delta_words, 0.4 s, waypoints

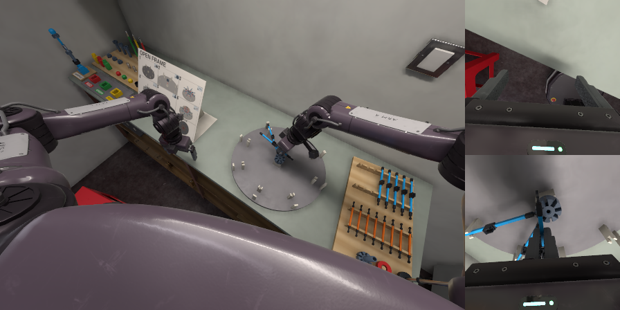R 202 627 396, -18 97 19, -75 -1 -66, 5. L -220 655 386, 0 100 0, 96 0 -26, 110. Base. Camera 1483, 0 86 50, 100 0 0

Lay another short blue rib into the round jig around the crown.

R left 60 down 19 away 23 ccw 12 close 5 L left 1 tipaway 0
